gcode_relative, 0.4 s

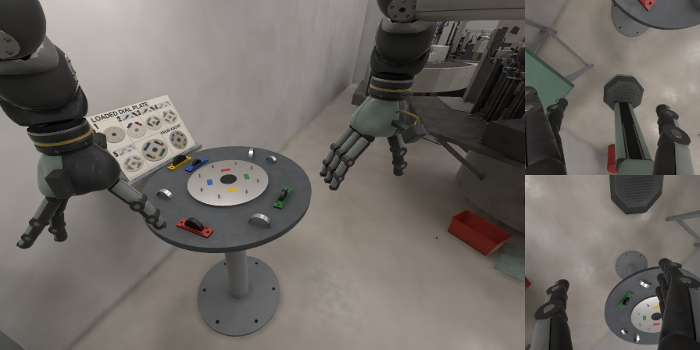R 483 -282 341, 0 0 -100, 0 100 0, 126, tips 0 -75 145, 23 74 147, 0 74 147, -23 74 147. L 450 182 307, 0 0 -100, 0 -100 0, 126, tips 0 76 145, 23 -102 130, 0 -74 147, -23 -102 130. Base. Camera 140 -16 584, 82 -15 -55, -18 -98 0

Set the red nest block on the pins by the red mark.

T1 G91 G1 X-0.3 Y0.1 Z0.2
T2 G91 G1 X-0.3 Y0.1 Z0.1
M100 (base) 87.0 -10.5 -1.2
